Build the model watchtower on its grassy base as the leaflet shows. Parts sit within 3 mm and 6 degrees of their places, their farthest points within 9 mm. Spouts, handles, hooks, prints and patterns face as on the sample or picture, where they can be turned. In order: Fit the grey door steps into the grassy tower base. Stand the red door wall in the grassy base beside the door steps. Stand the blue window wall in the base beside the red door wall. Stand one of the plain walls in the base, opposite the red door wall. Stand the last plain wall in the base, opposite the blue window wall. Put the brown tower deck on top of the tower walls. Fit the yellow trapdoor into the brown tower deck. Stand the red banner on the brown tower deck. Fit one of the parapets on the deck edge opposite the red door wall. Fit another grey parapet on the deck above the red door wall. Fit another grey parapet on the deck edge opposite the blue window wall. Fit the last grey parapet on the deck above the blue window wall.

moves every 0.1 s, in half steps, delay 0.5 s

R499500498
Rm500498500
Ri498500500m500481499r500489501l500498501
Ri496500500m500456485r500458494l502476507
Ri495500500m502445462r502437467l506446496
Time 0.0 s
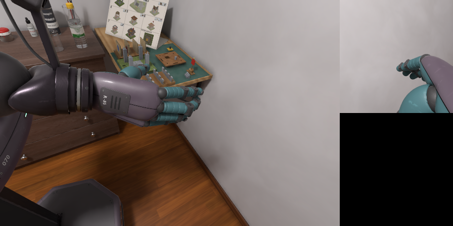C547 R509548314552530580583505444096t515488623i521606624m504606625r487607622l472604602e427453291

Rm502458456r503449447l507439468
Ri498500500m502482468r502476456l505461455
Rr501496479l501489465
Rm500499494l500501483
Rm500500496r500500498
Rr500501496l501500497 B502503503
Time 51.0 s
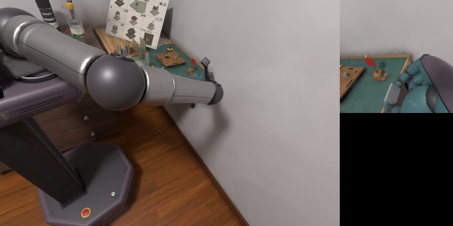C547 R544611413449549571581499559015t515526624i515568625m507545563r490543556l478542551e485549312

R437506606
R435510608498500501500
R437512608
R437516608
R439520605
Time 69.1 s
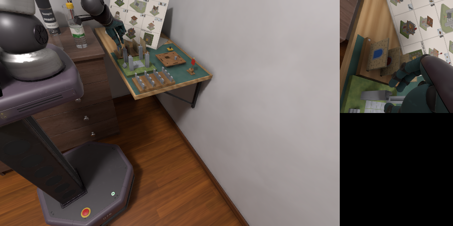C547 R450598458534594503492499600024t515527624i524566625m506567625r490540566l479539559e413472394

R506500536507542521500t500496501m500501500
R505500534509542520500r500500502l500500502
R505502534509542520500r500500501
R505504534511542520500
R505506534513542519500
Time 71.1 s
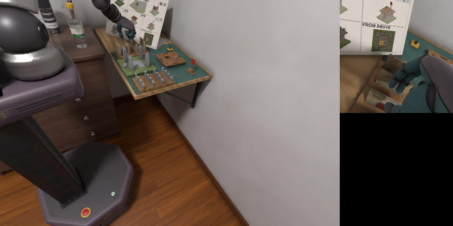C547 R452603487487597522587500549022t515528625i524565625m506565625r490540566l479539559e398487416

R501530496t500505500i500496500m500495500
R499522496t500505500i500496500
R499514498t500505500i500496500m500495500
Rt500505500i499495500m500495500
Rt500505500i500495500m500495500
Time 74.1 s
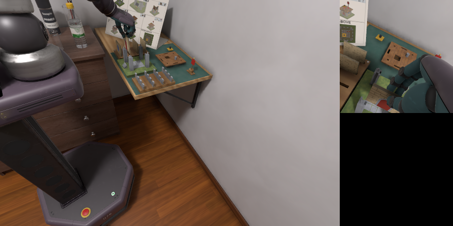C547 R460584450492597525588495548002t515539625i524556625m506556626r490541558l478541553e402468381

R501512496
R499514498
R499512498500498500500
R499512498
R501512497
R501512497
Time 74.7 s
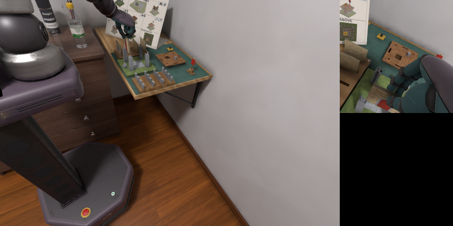C547 R460585450490597524587497549002t515539625i524556625m506556626r490541558l478541553e406468382

hold
hold
R499500496
hold
hold
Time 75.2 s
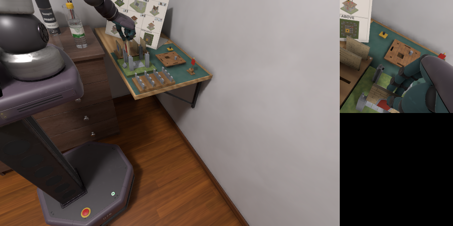C547 R459588450490597523586497551002t515539625i524556625m506556626r490541558l478541553e408468384

hold
R501520497
R501544497
R501566497
R499574498e519536588
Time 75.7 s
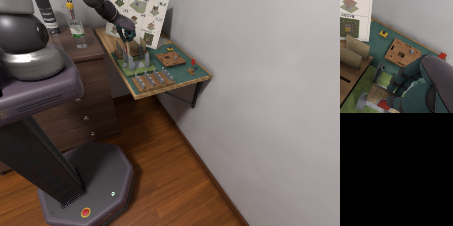C547 R459589450490597524586497551002t515539625i524556625m506556626r490541558l478541553e408469385

R499572498
R499566496
R499544496
hold
R499506498
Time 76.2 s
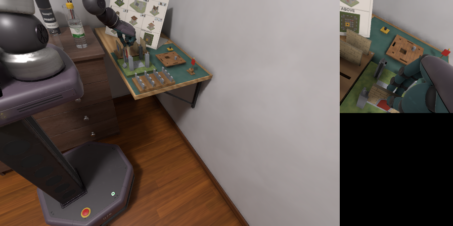C547 R460598450490597523586497550002t515539625i524556625m506556626r490541558l478541553e411472395

hold
hold
Rt501506498i499497499m500497499r500501499
R501498497t500502500i500499500m500499500
R501496497t500499500i500501500m500501500r500499500
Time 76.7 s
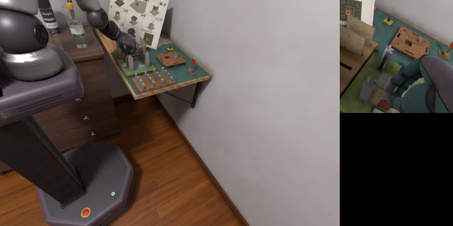C547 R459607450490597524586497551002t515539625i524556625m506556626r490541558l478541553e413477405

R499492498t500497500i500503500m500503500r500499501
R501476502t500495500i500505500m500505500
R499460504t500489499i500510500m500510500r500500503l500500502
R499452511t500491500i500506500m500507500r500499504
R496454518t500495500r500500504l500499505
R481468538t500499500r500500504
R466484560499502503500l501499504
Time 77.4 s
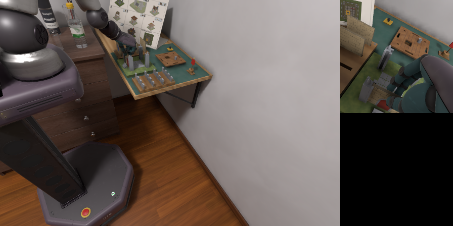C547 R460606450490597523586497550006t515537625i524558625m506558626r490541558l478541553e413477404

R448498583r500500502
R438506597499502503500r500500502
R432514603499502503500
R432518599
R443522582501502504500
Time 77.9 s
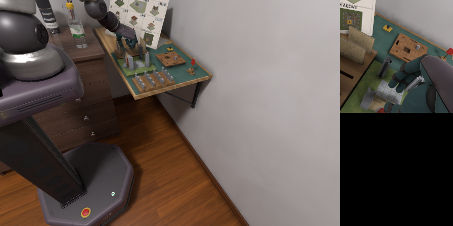C547 R458598455490597524586497550022t515528625i524565626m506566626r490541564l478540558e407474398

R457522561
R476516536
hold
R497502503500500500500
R499498498
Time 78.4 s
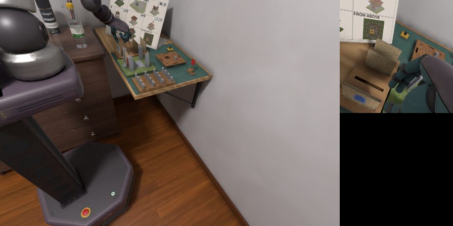C547 R445601475488597522587499549022t515528625i524565626m506566626r490541566l479539559e391483409

hold
hold
R501510497t500506500i500494500m500494500
R501522497
R501528497t500506500i500494500m500494500
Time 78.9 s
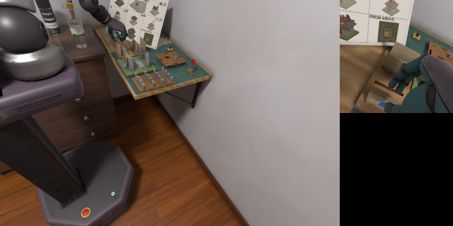C547 R441603481487597523587500549022t515528625i524565626m506566626r490541566l479539559e388486412

R499528498t500506500i500494500m500494500
R499520498t500505500i500494500m500494500
R499514498t500506500i500494500m500494500
Rt500502499m500498499
R499502496500498500500t500507497i499497498m500498498r500500499
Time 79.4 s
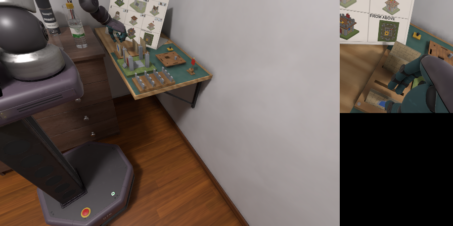C547 R441605481487597523587500549014t515532625i524561626m506562626r490541566l479539559e388486413

Rt501509497i499497498m500497498r500500497l500500497
Rt501509497
Rt501509498i499496499m499496499r500500497l501500497
Rr500500497l501501498
R501490497
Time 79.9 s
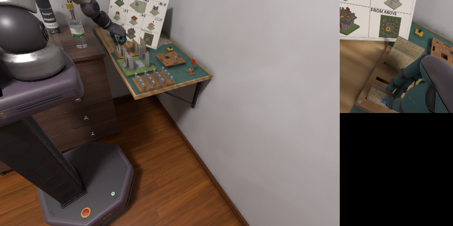C547 R441609481487597523587500549003t515537625i524555626m506555626r490541566l479539559e389489416

R501472497i499495498r500500497l500500498
R504448494500494500500m500496498l500500498
R512424485500484500500
R522418478500474500500r500501498l500501498
R530426469500466500500
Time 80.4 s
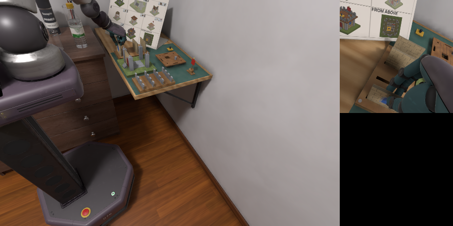C547 R441609481487597522587500549002t515538625i524555626m506555626r490541561l479540555e390488415

R531442468500462500500
R528454471502464499500
R525464475502468499500
R522470478502470499500
R522476478502472499500
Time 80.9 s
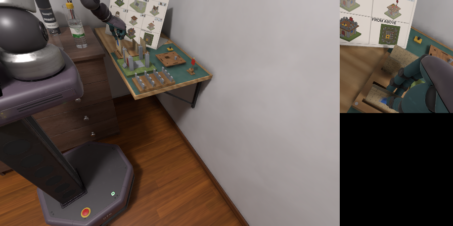C547 R443597479485597521582500557002t515538625i524555626m506555626r490541558l478541553e400477404

R522480478502474499500
R520482478502474499500
R520482478501474502500
R522482478501472502500
R523482475503472501500
